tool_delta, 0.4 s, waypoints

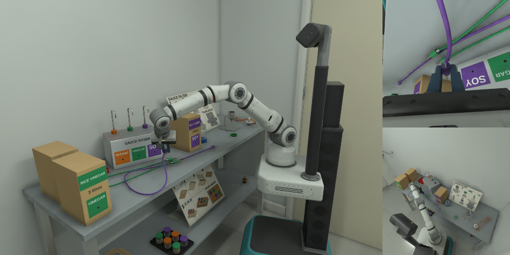R -138 459 1164, 2 85 53, -100 1 2, 15. Base. Camera 1370, -1 29 96, 100 4 0

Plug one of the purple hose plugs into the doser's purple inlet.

R498533502481500471486
